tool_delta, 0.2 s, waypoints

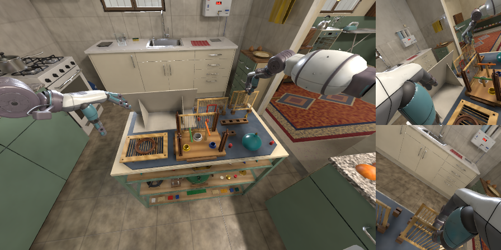R 400 434 730, 0 100 0, -12 0 99, 1, tips 21 46 153, 30 66 155, 5 67 154. L -297 348 378, 26 95 14, -46 25 -85, 119, tips 21 14 152, 30 -130 154, 6 -130 154. Base. Head -14 46. Camera 629, 0 72 70, 100 0 0

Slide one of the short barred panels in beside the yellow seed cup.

R500500492500500500499t501510497i499493497m500498499 L500500501 B500500500
